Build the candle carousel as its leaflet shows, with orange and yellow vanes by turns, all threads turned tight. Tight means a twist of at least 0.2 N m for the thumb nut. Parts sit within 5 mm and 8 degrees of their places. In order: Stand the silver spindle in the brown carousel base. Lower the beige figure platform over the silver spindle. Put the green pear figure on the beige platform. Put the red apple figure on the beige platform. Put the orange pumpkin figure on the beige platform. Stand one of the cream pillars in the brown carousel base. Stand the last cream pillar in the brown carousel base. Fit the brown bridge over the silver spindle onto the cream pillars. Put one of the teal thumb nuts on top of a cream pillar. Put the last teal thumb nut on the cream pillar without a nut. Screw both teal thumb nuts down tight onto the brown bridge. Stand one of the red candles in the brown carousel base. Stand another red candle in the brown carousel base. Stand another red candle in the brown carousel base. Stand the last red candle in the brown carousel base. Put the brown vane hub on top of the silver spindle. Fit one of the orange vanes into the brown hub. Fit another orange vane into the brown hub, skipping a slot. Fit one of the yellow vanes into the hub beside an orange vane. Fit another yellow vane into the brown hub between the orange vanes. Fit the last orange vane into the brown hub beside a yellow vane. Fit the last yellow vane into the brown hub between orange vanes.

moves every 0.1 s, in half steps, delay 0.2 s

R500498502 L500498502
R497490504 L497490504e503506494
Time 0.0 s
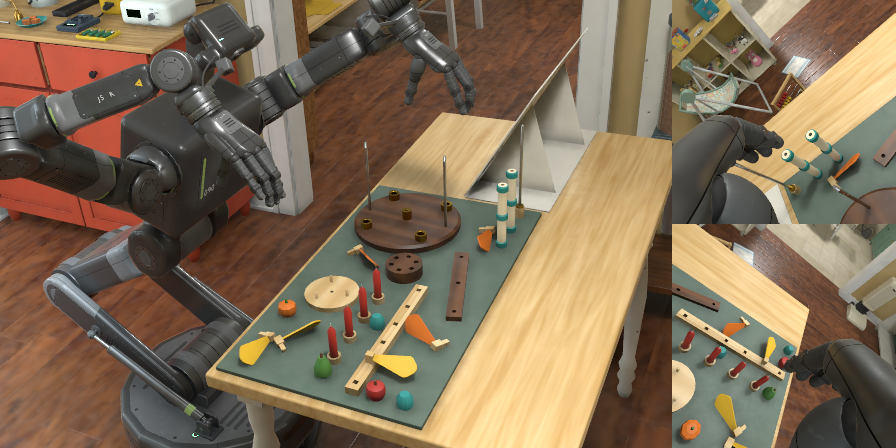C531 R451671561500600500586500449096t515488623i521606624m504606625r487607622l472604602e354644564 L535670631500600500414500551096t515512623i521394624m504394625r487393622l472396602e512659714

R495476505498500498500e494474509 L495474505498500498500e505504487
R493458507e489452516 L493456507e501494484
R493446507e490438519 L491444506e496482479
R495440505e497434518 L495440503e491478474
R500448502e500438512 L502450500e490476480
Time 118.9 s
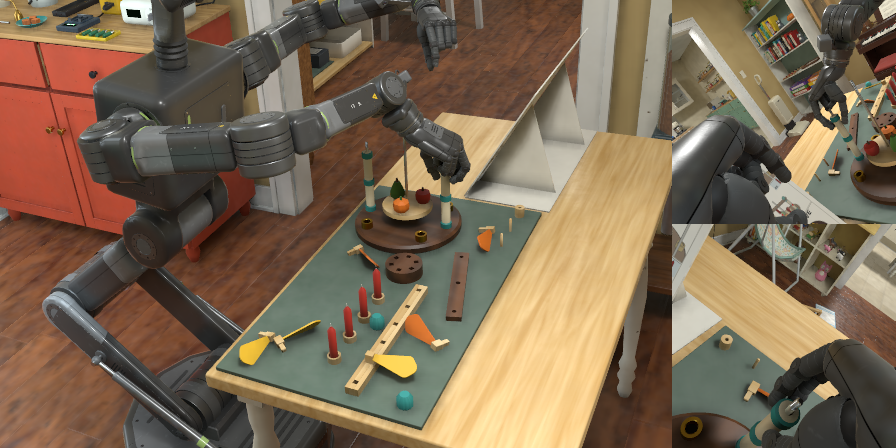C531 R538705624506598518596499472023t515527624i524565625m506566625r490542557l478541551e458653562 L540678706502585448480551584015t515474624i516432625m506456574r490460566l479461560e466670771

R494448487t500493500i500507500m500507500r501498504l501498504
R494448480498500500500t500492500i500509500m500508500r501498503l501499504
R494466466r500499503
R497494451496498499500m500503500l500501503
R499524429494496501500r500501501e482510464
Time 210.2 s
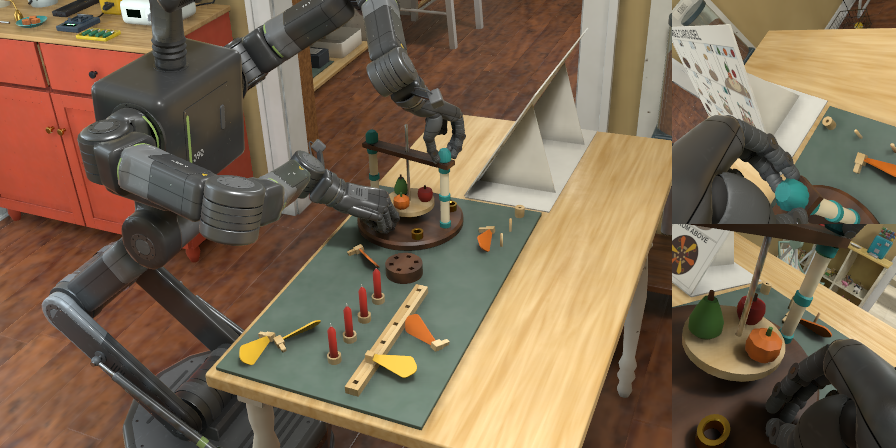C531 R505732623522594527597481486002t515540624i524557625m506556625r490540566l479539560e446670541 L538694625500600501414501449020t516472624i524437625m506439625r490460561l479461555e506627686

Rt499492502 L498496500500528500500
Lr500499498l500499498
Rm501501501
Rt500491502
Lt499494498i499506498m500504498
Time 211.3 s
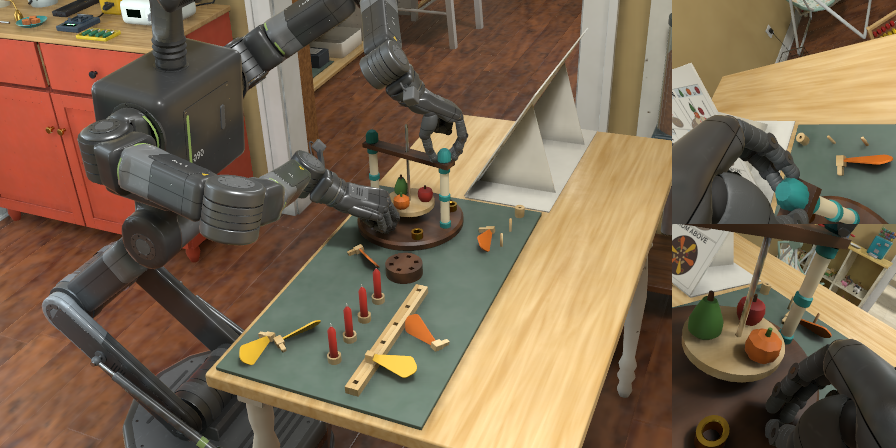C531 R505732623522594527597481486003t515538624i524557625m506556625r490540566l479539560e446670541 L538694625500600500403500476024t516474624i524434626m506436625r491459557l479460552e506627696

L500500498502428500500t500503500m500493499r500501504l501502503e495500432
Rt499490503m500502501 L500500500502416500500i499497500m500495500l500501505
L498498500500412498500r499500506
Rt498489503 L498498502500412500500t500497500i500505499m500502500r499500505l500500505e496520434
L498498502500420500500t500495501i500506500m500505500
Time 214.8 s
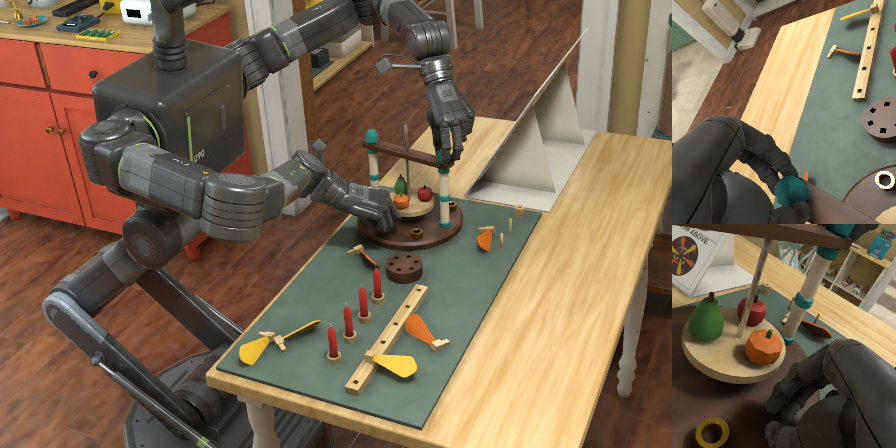C531 R505732623522594527597481486005t515537625i524557625m506557625r490540566l479539560e446669541 L538695625501600500484500599016t518469624i526436626m505440624r490457556l478458551e509646722

Rt499490502 L496498499500572502500
L494496499500564500500e514514456
L494496499500550500500
Rt498490501 L494496499500526500500
hold
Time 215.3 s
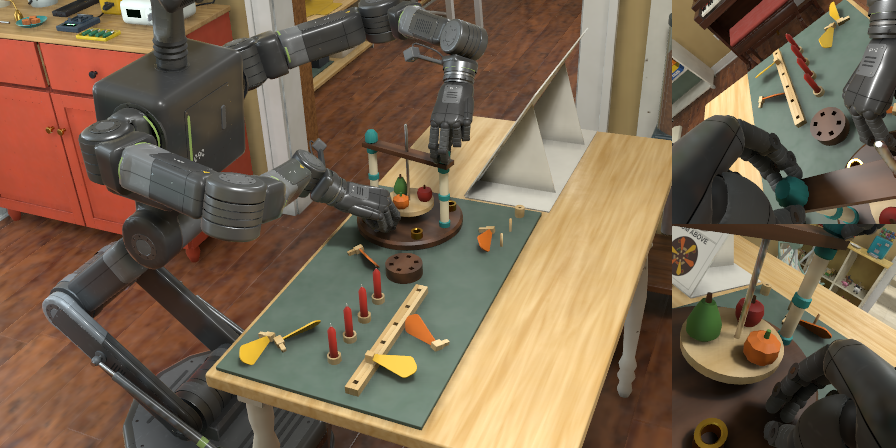C531 R505732623522594527597481486005t516537625i524557625m506557625r490540566l479539560e446668541 L538695625500600499542501591016t515469624i527437625m506438625r490457556l478458551e514653713

L496496499t505462481i493524490
hold
Rt497492502 L496496499502502498500
L498496500502514498500
L498496500502532500500
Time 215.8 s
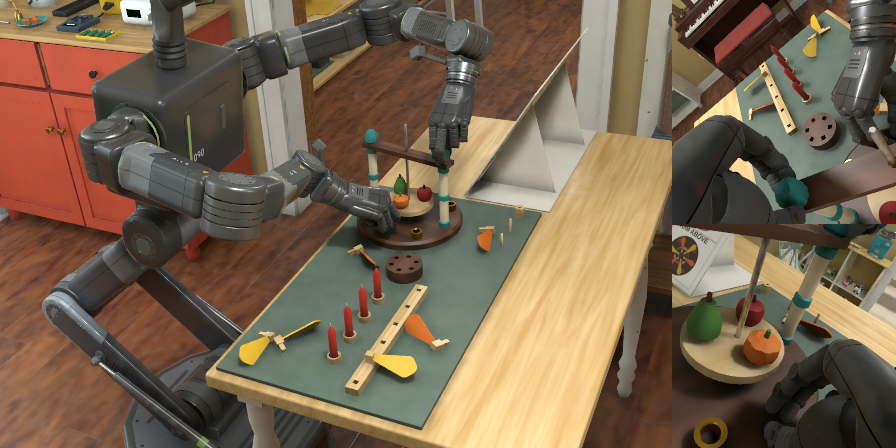C531 R505732623522594527597481486005t516537624i524557625m506557625r490540566l479539560e446669541 L538695625500600499545501590018t515470624i518435626m506438625r490457556l478458551e514653712

Rt497492502 L498496500500546500500
L496496499500554500500
L496496499500560500500t500461481m500514493e506502434
L496496499500562500500
Rt496493501 L496496499502556498500t497461480
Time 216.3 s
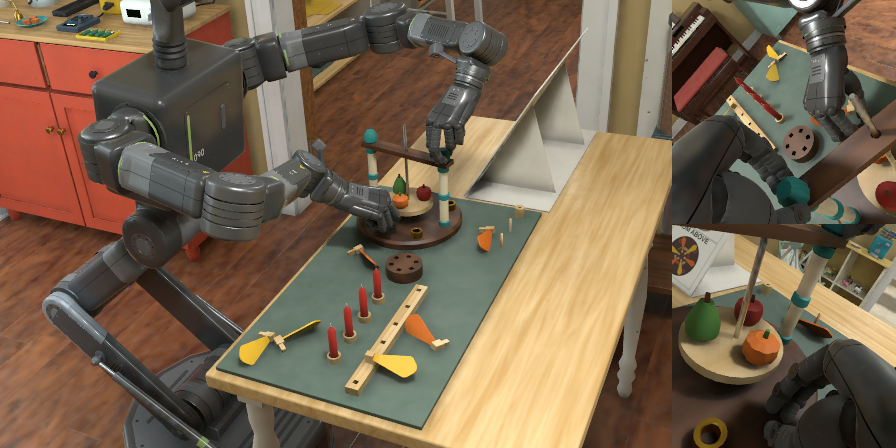C531 R505732623522594527597481486005t516537624i524557625m506557625r490540566l479539560e446669541 L538695625500600500573500568017t520470624i517435626m506440624r490457556l478458551e516655703

L496496499502548498500
L498496500500532500500t495461481i503526489
L498496502500514500500
Lt494461481
Rt495493502 Lt494461481i495523491
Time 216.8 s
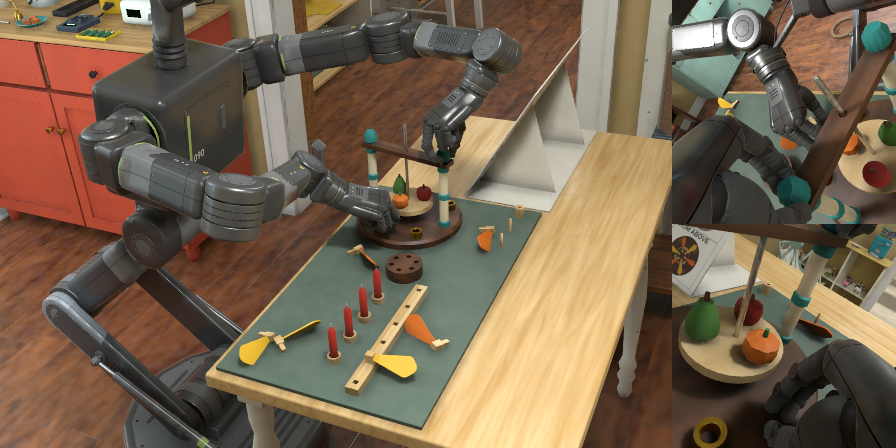C531 R505732623522594527597481487004t516537624i524557625m506557625r490540566l479539560e446669541 L538695625500600499594501534017t520470624i525436626m506440625r490457556l478458551e516656688

Lt496466485i495519493m499512494
Lt498485496i498508498m500506498
Rt495493501 Lt502501500i501500500m501500500
Li501499500m501499500
Lt500501500i501499500m500498500
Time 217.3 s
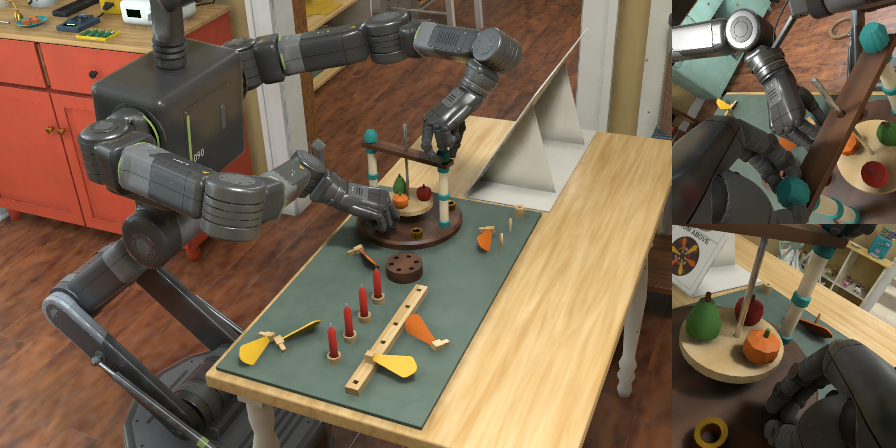C531 R505732623522594527597481487004t516538624i524557625m506557625r490540566l479539560e446669541 L538695625500600500594500534019t518471625i526436626m506439625r490457556l478458551e516655689

Lt500501499i501498499m500498499
Lt500503499i500496499m500496499
Lt498508500i499492500m500490500r500500503l500501501
Rt494493502 Lt497506500i498494500m500490500r500501504l501502505
Li498497500m500494501r501504505l500501504
Lt498500500i498500500m500499501r500502506l501501506
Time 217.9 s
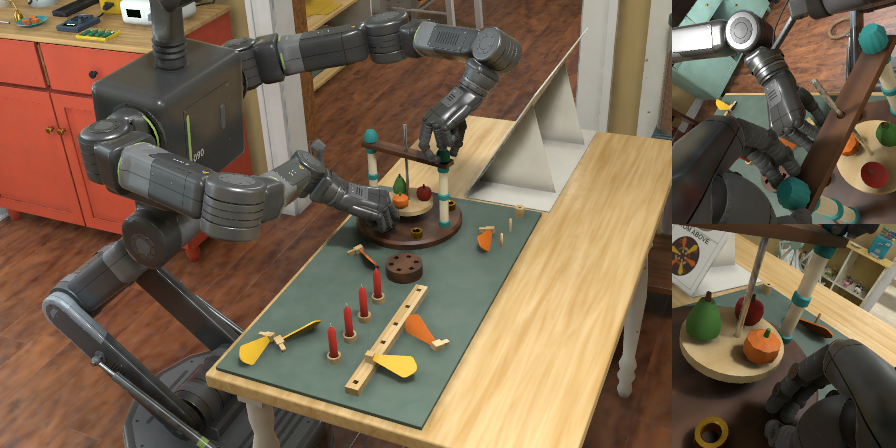C531 R505732623522594527597481487004t516538624i524557625m506557625r490540566l479539560e446669541 L538694625500600500594500533034t518478624i526429626m507430625r490457558l478459551e516655688

Lr500500504
Lr500499503l501501504
L498492500r500500502
L498474500e497480495
L498456502500498500500
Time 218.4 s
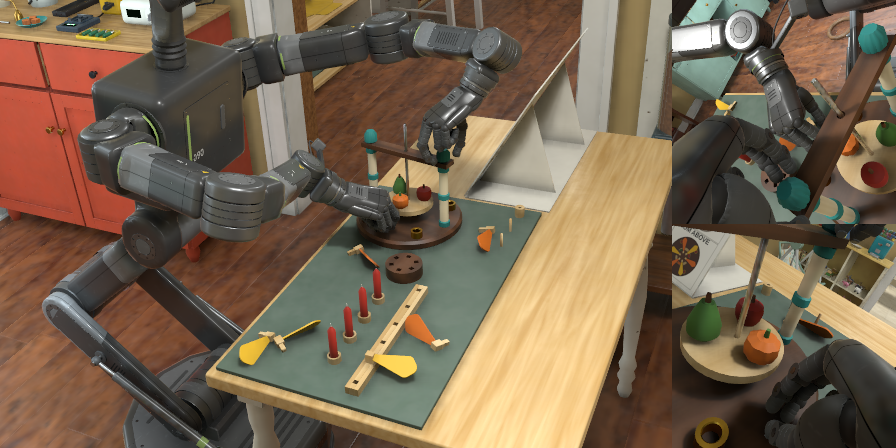C531 R505732623522594527597481487004t515538625i524557625m506557625r490540566l479539560e446669541 L538694625500600500594500533037t515479624i524427626m507427626r490459565l479461559e516655688

Rt495492501 L493450505500490498500
L484456511500478500500
L471458523500464500500
Rt494492501 L459462535500450500500
L450470539500442500500e483484621
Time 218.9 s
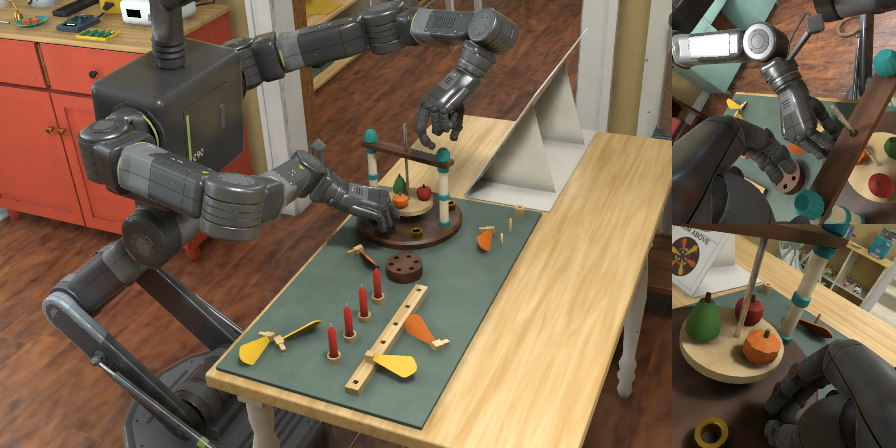C531 R505732623522594527597481487004t515538624i524557625m506557625r490540566l479539560e446669541 L535684627500600500590500544037t515479624i524428626m507427626r490460566l479461560e515649696

L450478539500436500500e476486618
L450484537500434502500e469492608
L452486536498434502500e462492603
L453488534498434502500
L453490534500434500500
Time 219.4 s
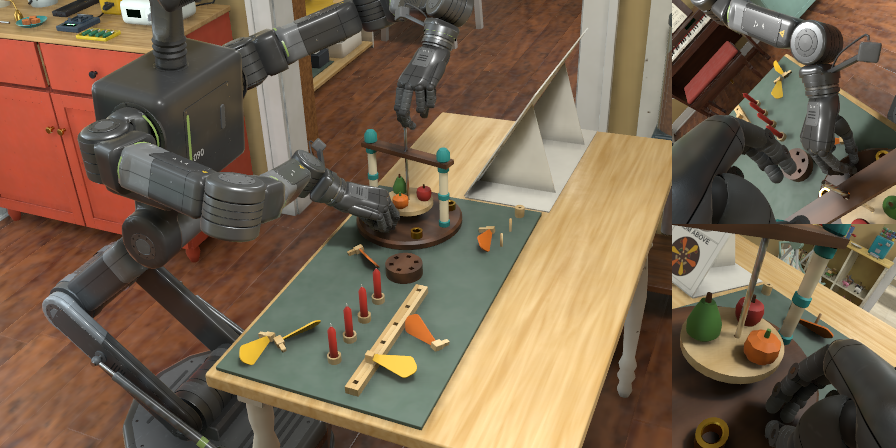C531 R505732623522594527597481487004t515537624i524557625m506557625r490540566l479539560e446669541 L523678637501600501553499585037t515479624i524428626m507427626r490460566l479461560e508646726

L452496536500432500500
Rt495493501 L452502536500432500500
L452510536500434502500
L453522532500438502500e460506549
L460538527500444500500e469510537
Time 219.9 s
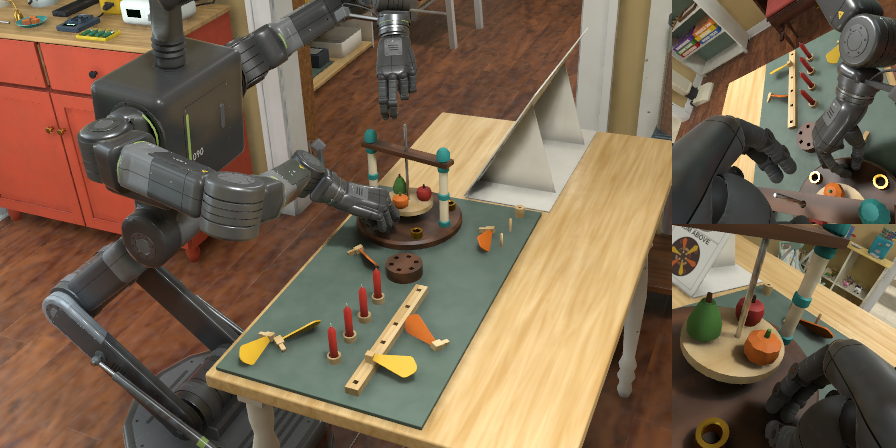C531 R505732623522594527597481487004t515538624i524557625m506557625r490540566l479539560e446669541 L511677647501600500494500600037t515479624i524428626m507427626r490460566l479461560e496647746

L472544519500454500500e479510523
Rt496492502 L486542510500468502500
Rt500501500i500498499m500498499r500500499l500500499 L495530503500482502500
Rt501506498i499496499m500496498r500500497l500500497 L498516500502492500500
Rt501509497i499495498m499495498l501500497
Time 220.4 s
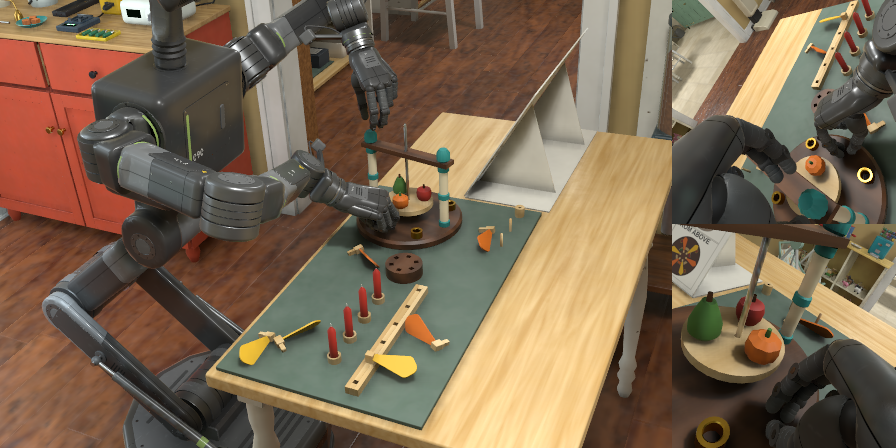C531 R505732623522594527597481487004t515538624i524557625m506557625r490540566l479539560e446669541 L503686652501600500456501590037t515479624i524428626m507427626r490460566l479461560e491649752

Rr500500497
Rr500500497l501501498
Rr500500497l501500498
Rr500500497l500500498
Rr500500497l500500498 L497498495
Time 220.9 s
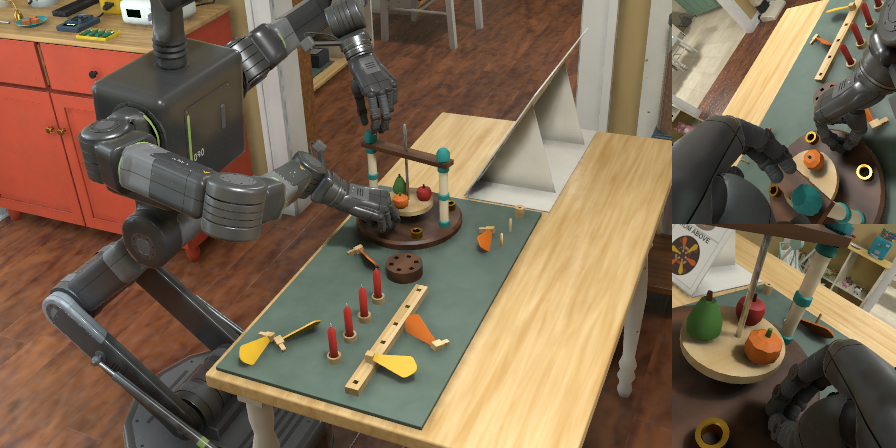C531 R505733623522594527597481487000t516544622i523553624m506553623r490540562l479540556e446669541 L503688653500600500453500588037t515479624i524428626m507427626r490460566l479461560e491649752

Rm500498500l500500498
Rr500501497l500501498
Rt500498501i500501501m500501502l500501498 L498500498
Rt500496501m500502502r500502499l500501499
Rt499494502i501503501m501504503r500500509l500499507 Lt500499500i500502500m500502500
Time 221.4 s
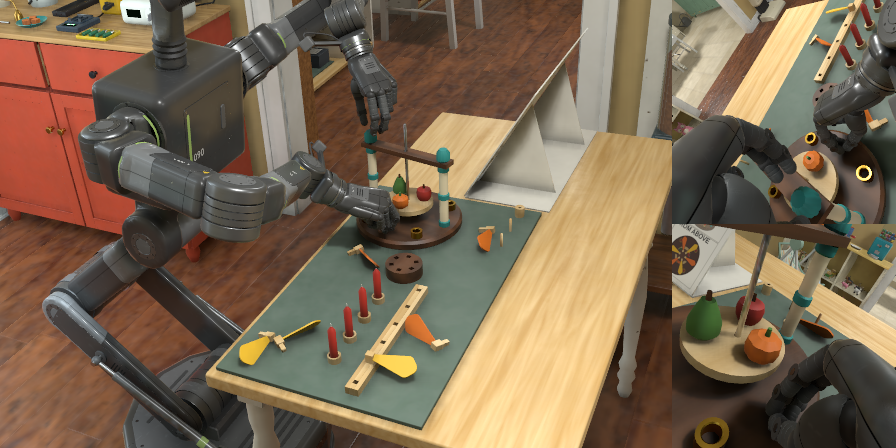C531 R505733623522594527597481487000t516544622i523553624m506553623r490540558l479540552e446669541 L503688652500600500453500588037t515479624i524428626m507427626r490460566l479461560e492649751

Rt499494502m501505503 L498508502t500497500m500502500
Rt499494502 L495518503t500499500
Rt499493503m500506504 L495524503t499496500i500506500m500506500
Rt498492503m500506504l501500501 L496524501
Rt498491503m500507504 L498516498t500496501i500506500m500506500
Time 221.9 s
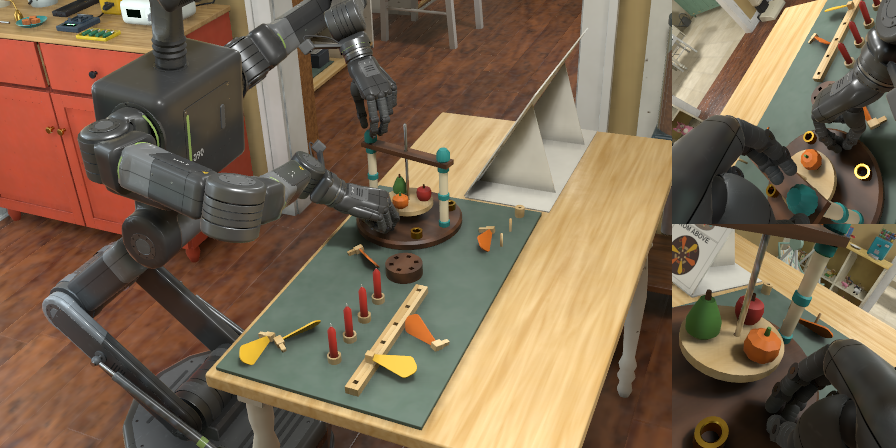C531 R505733623522594527597481486000t516542623i524557625m506553623r490541566l478539559e446669541 L503691653500600500453500588033t516477624i524430626m507430626r490460566l479461560e491651752

Rt498489502m500508504 Lt500496500i500501499m500501499
Rt498488502 Lt500495500
Rm501508504 L498500500500502500500t500494500
Rt498488503m501509505 L500498500500526500500t500497499i500502500m500502500
L500498500500558500500t501494498i499505500m499505499r500500498l500499498
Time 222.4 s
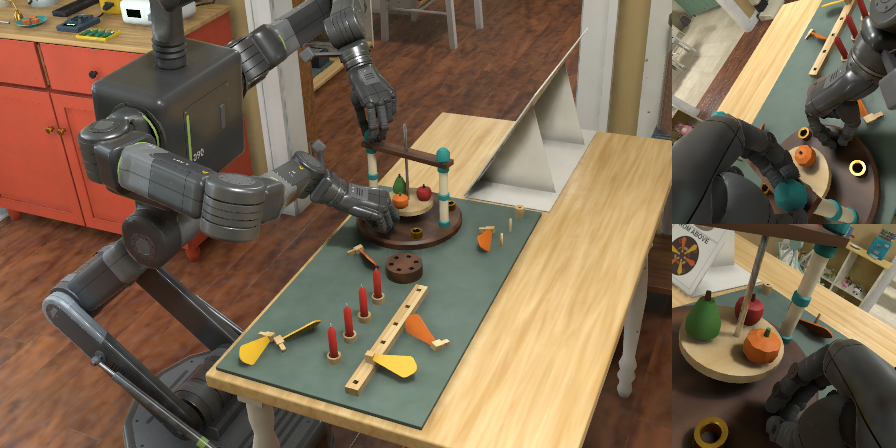C531 R505732623522594527597481486000t516540623i524557625m506554624r490541566l479539559e446669541 L503694653500600500453500588023t515472625i524434625m507434625r490460566l479461560e491652753

Rt497488503 L500498498500578502500t501490497i499507499m499508498r500500497l501500497
L500498498500586500500t500490497i499507498r500500497l501500497
Rt497488502m500508503 L500498498500594500500t500489497i499507498r500500497l501500497e534516470
L498498498500604500500t499489497r500500497
L498498498500612500500r500500497l500500498
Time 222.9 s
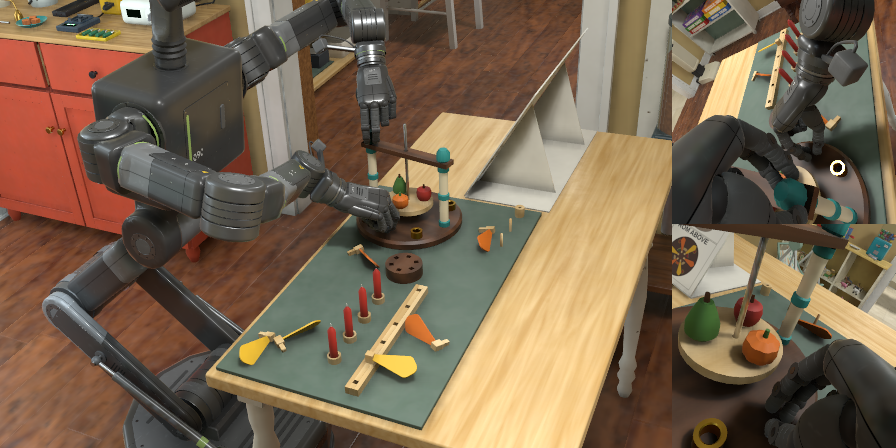C531 R505732623522594527597481486003t516539624i524557625m506556626r490541566l479539559e446669541 L503694653500600500511499599020t516470624i524435625m506435625r490460563l479461557e494655750

Rt497488502 L498498498500614500500r500500497l500500498
L498498498500614500500e553492414
Rt496488502m501505502 L498498498500614500500r500499498l500499498
Rt496488503 L498498498502608500500e540486410
Rm501504502 L498498500502596500500
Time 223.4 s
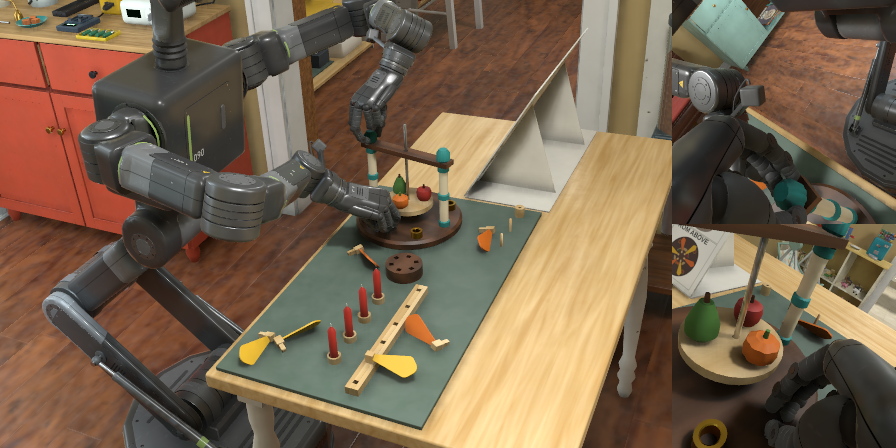C531 R505732623522594527597481486005t516538624i524557625m506558626r490541566l479539559e446669541 L503694653500600500591500542020t515471624i524436625m506436625r490460559l479461553e508655730

L496498499500572498500r500499498l500499499e517486442
Rm499500500 L496498499500538498500
Rm499499500 L498498500
Rm499498499 Lt499488497r499498499l500499499
Rt495487502m500497499
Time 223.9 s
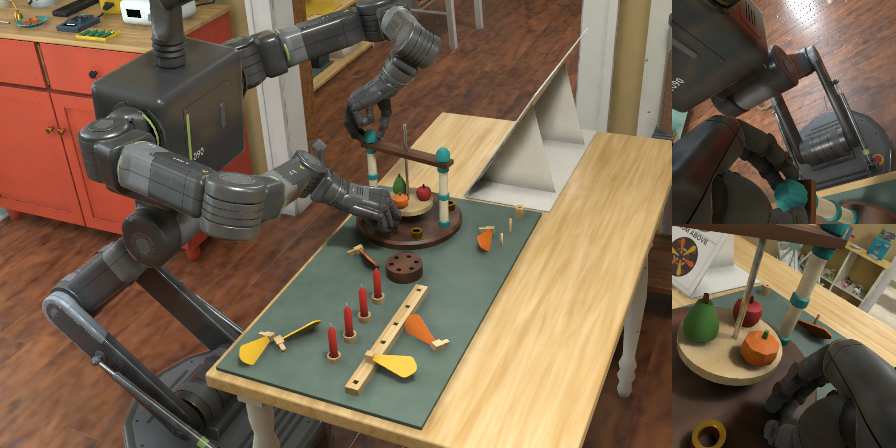C531 R505732623522594527597481486006t516538625i524557625m507561627r490541566l479539559e446668541 L503694653499600500598500480020t516471624i524436625m506436625r490458556l478459551e512653718

Rm500496498
hold
Rm500498499
Rt495487501 L500498502
hold
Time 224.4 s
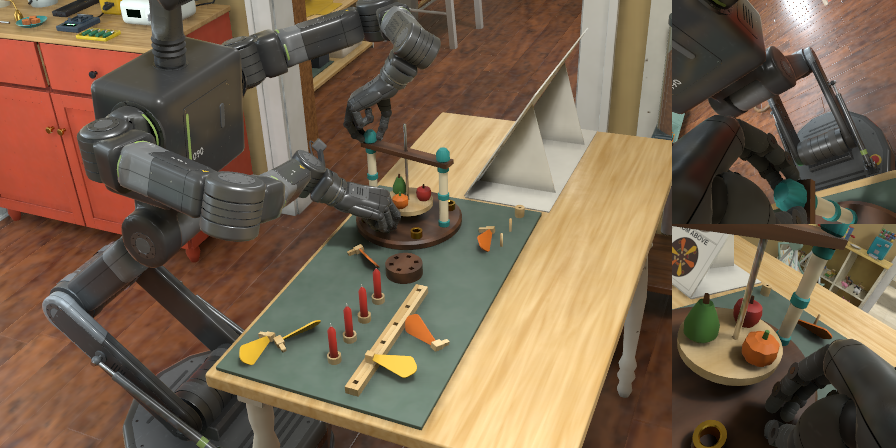C531 R505732623522594527597481486004t515538625i524557625m506557626r490541566l479539559e446669541 L503694653500600500598500480020t515471624i524436625m506436625r490457555l478458550e512653718

hold
hold
Rt495487502 L498498500t500491498i499505499
Lt500496499i500502499m500502499
Rt494487503 Lt500501500i500499500m500499500
L498498500500496500500t500501500m500499500
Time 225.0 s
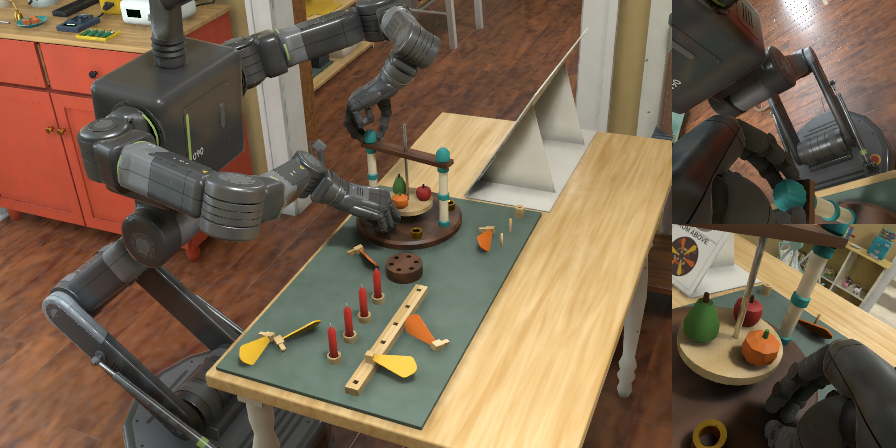C531 R505732623522594527597481486004t516537623i524557625m506556625r490541566l479539559e446669541 L503694653500600500598500480020t514471624i524436625m506435625r490457555l478458550e512653718

L498500500500468500500t500502500i500498500m500498500
L496500499500436500500t500502500i500498500m500498500
Rt494487502 L498500500500410500500t500504500i500495500m500496500
L498498500500394500500t501504500m500496500r500501502l500501501e460502590
L498496500500386498500r500502506l501502505
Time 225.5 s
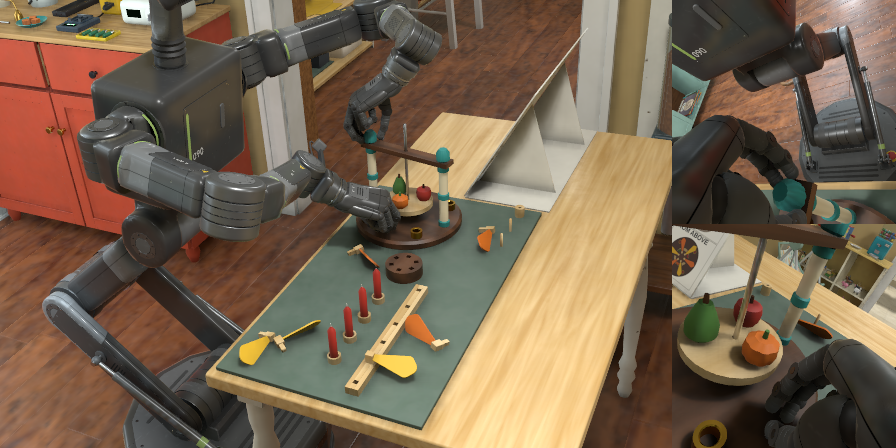C531 R505732623522594527597481486004t515538624i524557625m506556625r490541566l479539559e446669541 L503695653500600501599500512026t514474624i524433625m505432626r490457555l478458550e511654723

Rt495488502 L498496500498388498500m501499500r500502504l501503505
L498498500498390500500r500502506l501501505
L496498499498390500500r500501505l500500504e444504569
L496496497498396500500r500501505l500500504
L496496497498406500500r500500502l500500502
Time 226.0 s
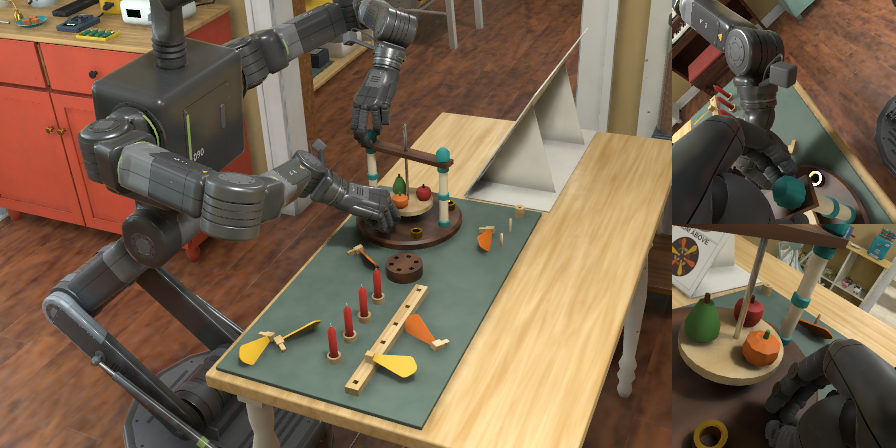C531 R505732623522594527597481486004t515538624i524557625m506556625r490541566l479539559e446669541 L503695653500600501532499595033t515477624i524429625m506429626r490460563l478461557e496656749

L498498498500410500500t500495500i500505500m500506500r500500501
L498498498500414500500
L498498498498432500500t500495500i500505500m500506500e496482497
L498498498498466498500t500496500i499500500m500501500
Lt500496500i500499500m500500499
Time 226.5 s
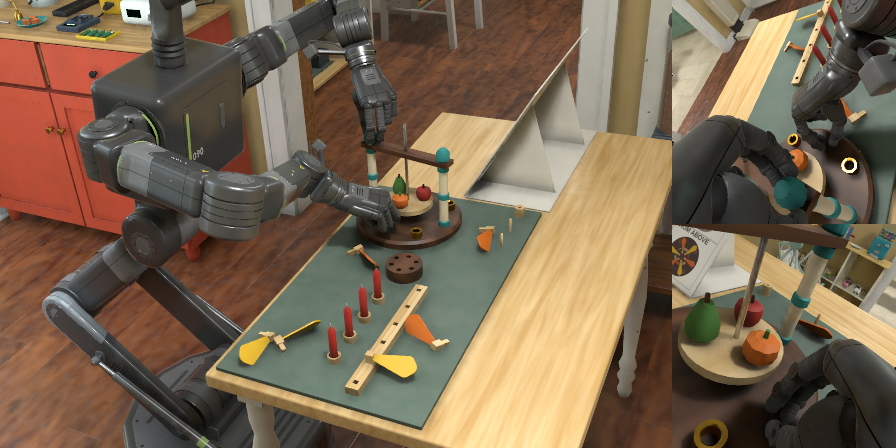C531 R505732623522594527597481486004t515538624i524557625m506556625r490541566l479539559e446669541 L502694653500600500456500590024t515472624i524434625m507434626r490460566l478461559e491654753

Lt500495498i500504499m500505498
L500500498502514500500t502480493i499513496m499512495r500500498l501500498
L500498498502542500500t503472489i498517495m499516494r500500497
L498498498500568500500r500500497l501499497
L498498498500584502500t503472488i497516495m500514494r500500497
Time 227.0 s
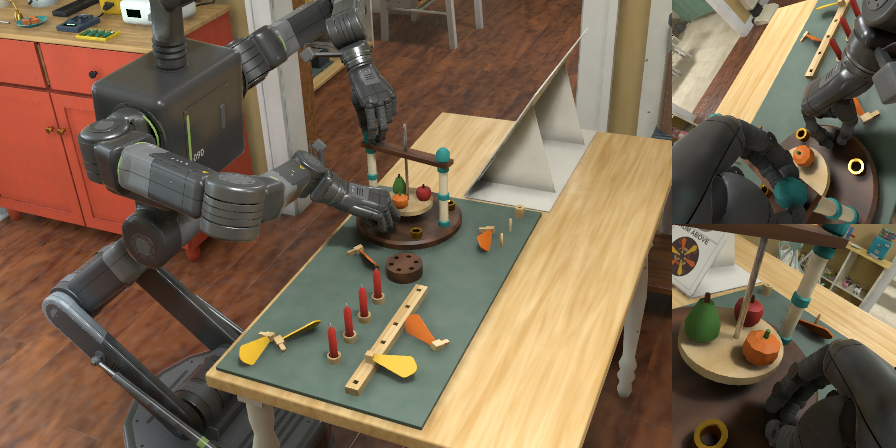C531 R505732623522594527597481486004t515538624i524557625m506556625r490541566l479539559e446669541 L503695653500600501465499594019t515469624i524435625m506436625r490460564l479461558e491654753

L498498500500590502500t503468486i497517494m499516493r500500497l501500498
L498498500500598500500t504465483i497520493m499518492r500500497l500500498
L498498500500600500500t504463482i497521492m499519491r500500497l500500498
L498498498500590500500r500499497l500500498
L496498497500574500500l500499498
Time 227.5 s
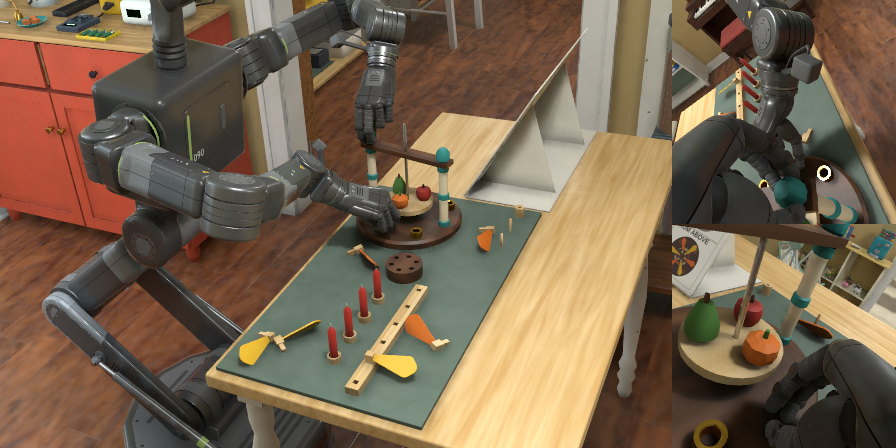C531 R505732623522594527597481486004t515538624i524557625m506556625r490541566l479539559e446669541 L503695653500600500546500589017t515468624i525436625m505437625r490460560l479460554e498656746

Rt495488503 L496498499500542500500
L496498499500516500500r500499498l500499498
hold
hold
L498498500500520498500r499498499
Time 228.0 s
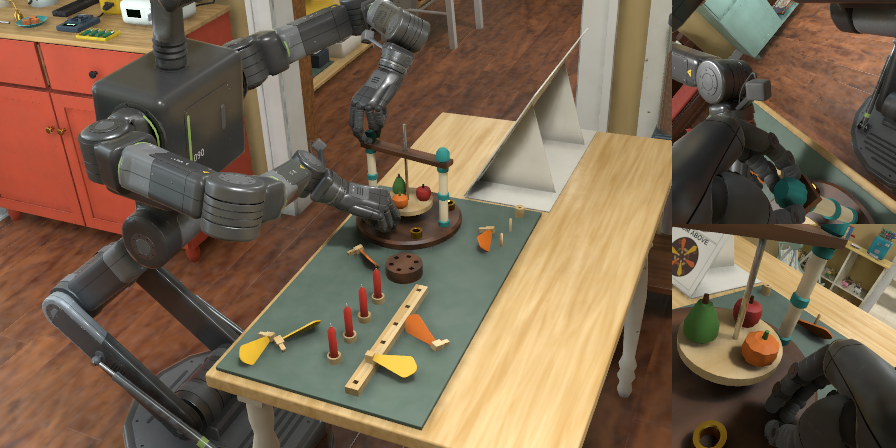C531 R505732623522594527597481486004t515538625i524557625m506556625r490541566l479539559e446669541 L503695653500600500574500567017t515469624i525437625m504438625r490459556l478459551e503656739

L498498500500544498500
Rt495487501 L498498500502560500500
L498498500502568500500
L496498499500574500500e528496438
L496498501500572498500
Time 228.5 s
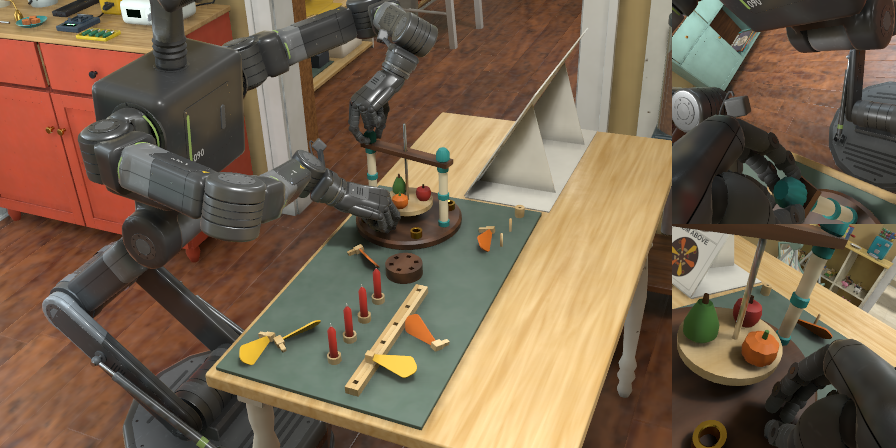C531 R505732623522594527597481486004t516538624i524557625m506556625r490541566l479539559e446669541 L503695653500600500592500538017t515469624i525437625m504438625r490457556l478459551e507656733

L496498501500566498500
Rt494488502 L498498502502554500500e512492459
L498498502502530500500
L498498502500510498500i495521491
hold
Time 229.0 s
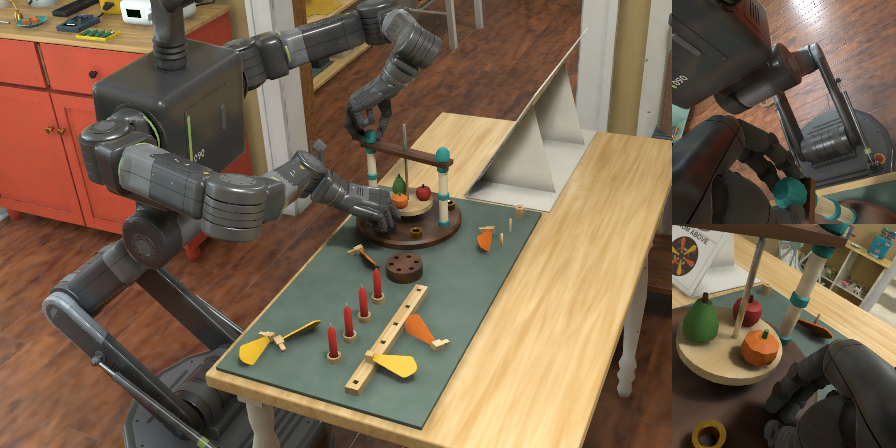C531 R505732623522594527597481486005t516537624i524557625m506556625r490541566l479539559e446669541 L503695653499600500598501480017t515469624i525437625m504438625r489457556l478459551e513655718

Rt494489502
L498498502500502500500
L498498502500516500500
Rt493489502 L498498502500534498500
L498498502500548498500e506488467
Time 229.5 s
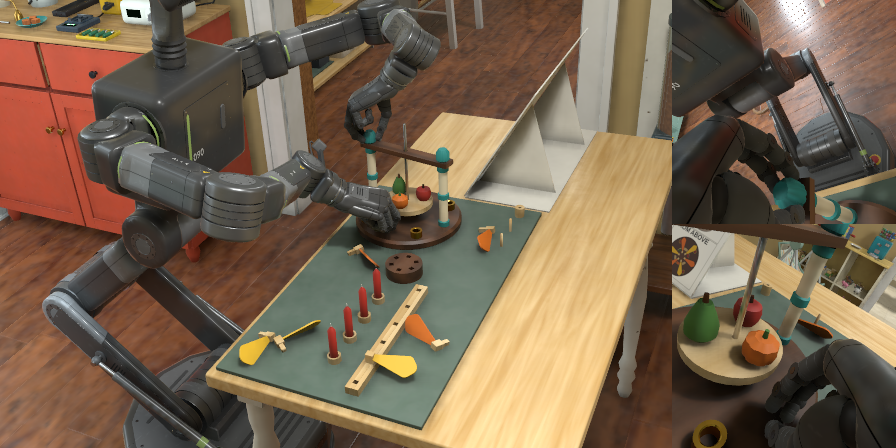C531 R505732623522594527597481486004t515537624i524557625m506556625r490541566l479539559e446669541 L503695653499600500597500474017t514469624i523436625m503438625r489457556l478459551e513655716

L498498502500556498500e501462464
L498498502502560498500e497446465
Rt493490502e500510498 L498498502502558498500e492440466
L498498502500552500500t503463481m502516492e488444475
L499498504500544500500e488452479
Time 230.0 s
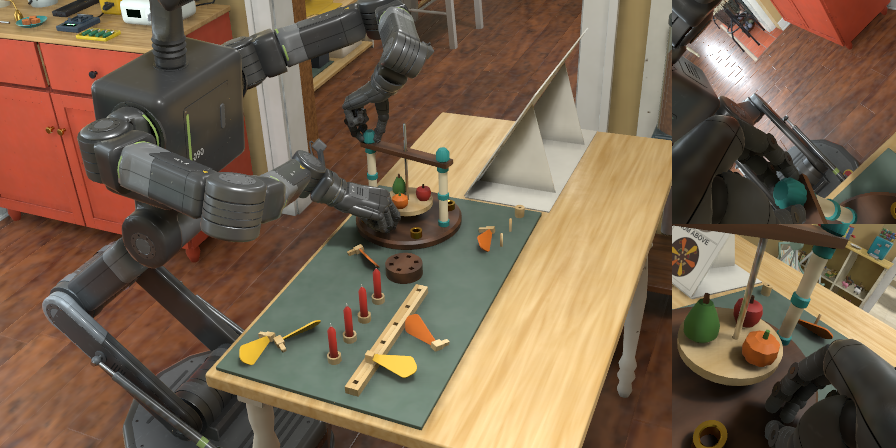C531 R505732623522594527597481486004t515538624i524557625m506557625r490541566l479539559e446669541 L502695652500600500572500431017t516469624i523436625m503439625r489457556l478459551e513646707

L499498504500526500500
hold
Rt493489503
hold
Rt493489502 L498498500500500500500
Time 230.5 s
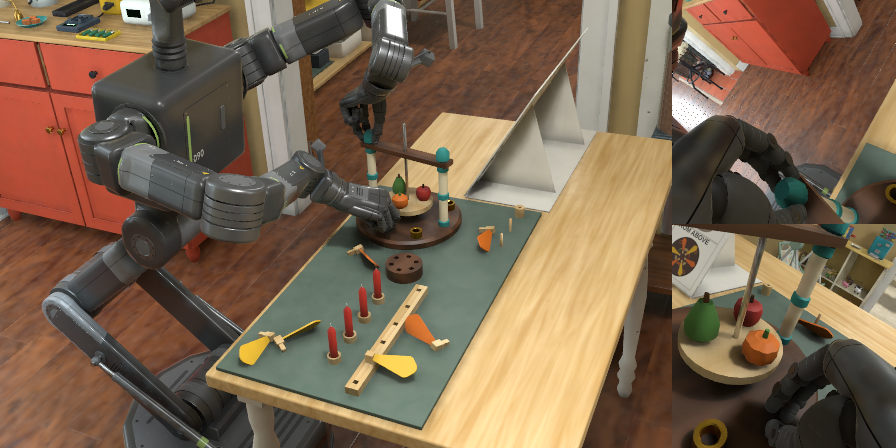C531 R505732623522594527597481486003t515538624i524557625m506557625r490541566l479539559e446669541 L502695652499600500556501417017t516470624i524436625m505438625r489457556l478459551e512640704

hold
L500498502t501462481m500515492
hold
L498498500500500500500
hold
Rt493488501
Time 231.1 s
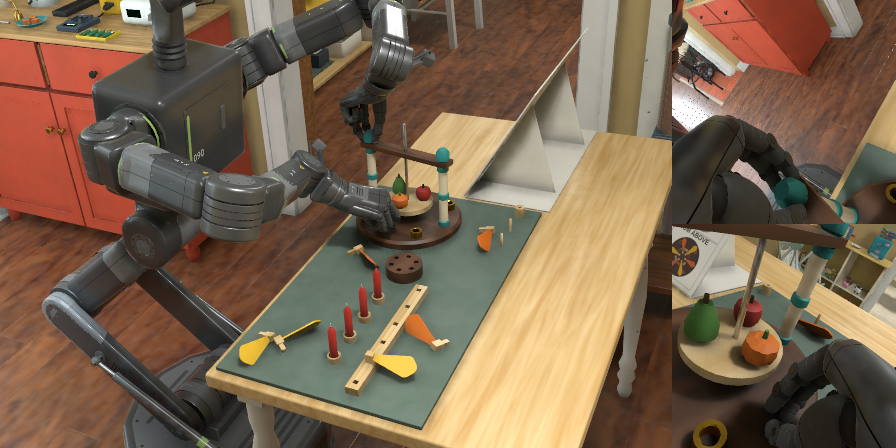C531 R505732623522594527597481486003t515538625i524557625m506557625r490541566l479539559e446669541 L502695652499600500556501417017t516469624i524436625m505438625r489457556l478459551e512640704

Lt500463482
L498498500
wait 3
Rt493489502
Lt499478492i498512496m501509496
L500498502500500498500t500498500i500501500m500501500e496488501
L499498504501500496500t500501500i500499500m500499500e494484499
Lt500501500i500499500m500499500e494484501
